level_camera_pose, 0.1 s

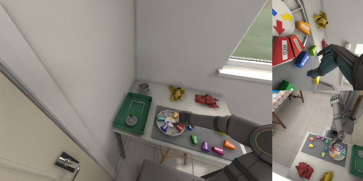R 374 629 360, 53 83 -18, 32 0 95, 40, tips 12 3 105, 13 75 106, 5 37 62. Base. Camera 704, 0 69 73, 100 0 0
R593657340553583482532500595040t500500500i500500500m500500500 B500500500

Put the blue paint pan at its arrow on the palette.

R594660340553583482532500595037t501503500i500497500
